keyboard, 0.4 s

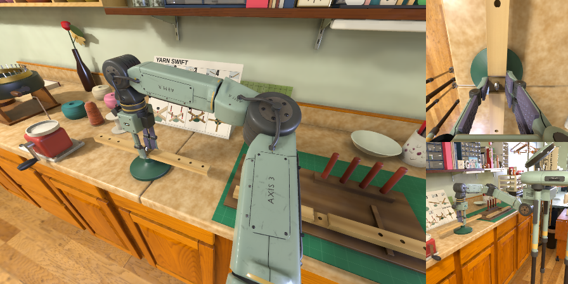R -216 371 448, 0 100 0, 37 0 93, 32. Base. Camera 446, 0 61 80, 100 0 0

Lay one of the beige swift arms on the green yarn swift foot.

> f3 z14
